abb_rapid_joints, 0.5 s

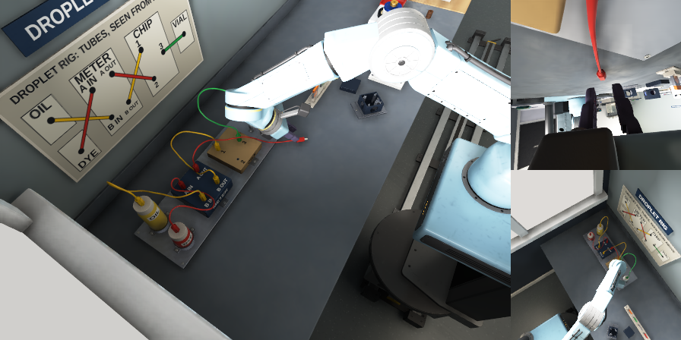R joints -18 57 9 69 -55 115 -49, 564 164 892, -49 -41 -77, 65 -76 0, 22. Torso joints 495. Camera 351 620 1545, 32 -41 -85, -84 -54 -6
MoveAbsJ [-17.6,57.0,8.9,69.0,-55.2,114.9,-48.5], vmax, fine, tool0;
g_MoveTo 22.3;
Set_torso [495.4];

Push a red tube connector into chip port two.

MoveAbsJ [-16.6,57.3,9.6,73.6,-53.2,108.3,-44.6], vmax, fine, tool0;
